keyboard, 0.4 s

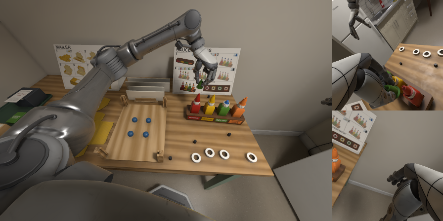R 573 283 233, 0 100 0, 33 0 94, 104, tips 9 -10 133, 25 112 135, 6 113 135, -11 113 131. L 169 309 454, -1 100 -1, -84 -1 55, 11, tips 16 -33 134, 26 -60 136, 7 -61 135, -12 -46 60. Base. Camera 530, 0 75 66, 100 0 0

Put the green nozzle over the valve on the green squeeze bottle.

L> d91 r12 s26 q14 x11 thumb -1 0 0
